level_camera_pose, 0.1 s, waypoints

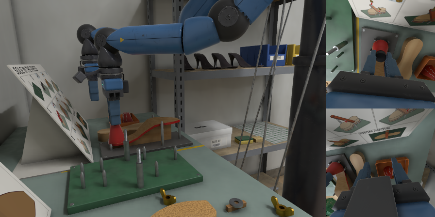R -267 125 821, 0 100 0, -37 0 93, 56. L -150 167 631, 0 100 0, -34 0 94, 26. Base. Camera 1083, -1 21 98, 100 3 0
R433531455500600500463500593056 L462542408500600500466500594026 B500500500

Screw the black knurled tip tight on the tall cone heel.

L462542408500600500506500600036
